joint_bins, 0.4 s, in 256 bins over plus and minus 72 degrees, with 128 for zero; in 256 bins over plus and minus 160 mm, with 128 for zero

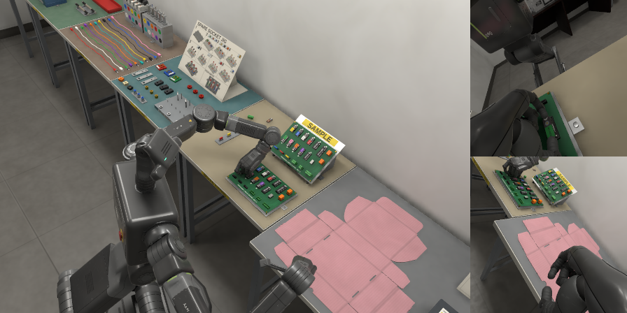R joints 42 82 -8 105 106 -85 -24, 412 -401 152, 0 0 -100, 71 71 0, 5, tips 18 32 107, 18 61 108, 7 44 75, -10 40 66, -21 39 59. L joints 102 26 -105 61 126 -110 -122, 494 205 21, -5 15 -99, 94 33 0, 20, tips 17 -22 107, 17 -69 108, 7 -45 63, -10 -43 56, -22 -42 51. Torso joints 218. Base. Camera -55 -916 1346, 29 65 -70, 93 -36 5

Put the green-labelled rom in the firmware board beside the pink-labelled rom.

128 128 128 128 128 128 128 15 128 128 128 128 128 128 128 128 128 128 128 128 128 128 128 128 128 128 128 128 128 128 66 127 137 130 126 118 130 128 128 128 128 128 128 128 128 128 128 128 128 128
